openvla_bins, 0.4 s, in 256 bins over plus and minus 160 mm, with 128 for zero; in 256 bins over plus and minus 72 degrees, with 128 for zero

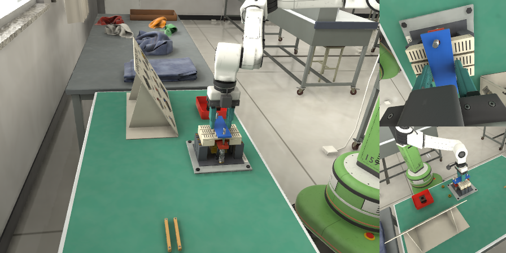R 99 -10 1069, -5 87 49, -99 3 -15, 44. Base. Camera 639, 4 -87 -49

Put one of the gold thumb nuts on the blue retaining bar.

129 125 126 128 128 128 149 128 128 128
